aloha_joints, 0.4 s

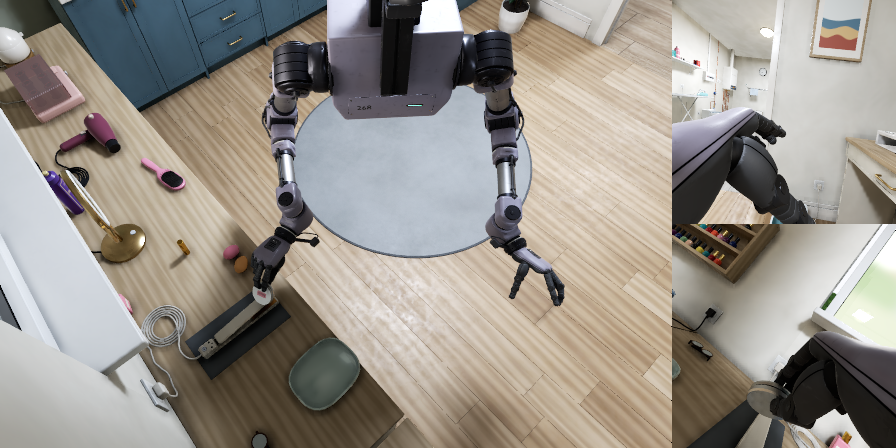R joints -33 15 122 117 40 -100, 370 -358 157, 57 -36 -74, 63 -39 67, 11, tips 14 31 124, 21 56 126, 5 56 125, -12 43 56, -28 40 51. L joints -26 21 107 114 32 -43, 421 388 129, 82 -7 -56, -37 -82 -43, 96, tips 15 12 123, 26 -105 124, 5 -106 125, -16 -106 122, -40 -102 103. Torso joints 566. Base. Camera 920 -98 1335, -53 -4 -84, 1 100 -6
[-0.450, 0.374, 1.861, 1.992, 0.561, -0.745, 1.00, 0.015, 0.012, 0.123, 0.026, -0.105, 0.124, 0.005, -0.106, 0.125, -0.016, -0.106, 0.122, -0.040, -0.102, 0.103, -0.580, 0.262, 2.128, 2.041, 0.707, -1.743, 0.11, 0.014, 0.031, 0.124, 0.021, 0.056, 0.126, 0.005, 0.056, 0.125, -0.012, 0.043, 0.056, -0.028, 0.040, 0.051, 0.566, 0.000, 0.000, 0.000]

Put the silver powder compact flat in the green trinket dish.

[-0.453, 0.370, 1.862, 1.988, 0.561, -0.745, 1.00, 0.015, 0.012, 0.123, 0.026, -0.105, 0.124, 0.005, -0.106, 0.125, -0.016, -0.106, 0.122, -0.040, -0.102, 0.103, -0.585, 0.267, 2.130, 2.041, 0.708, -1.738, 0.00, 0.017, 0.050, 0.118, 0.020, 0.044, 0.122, 0.005, 0.049, 0.121, -0.012, 0.042, 0.056, -0.027, 0.039, 0.052, 0.566, 0.062, 0.072, 0.146]
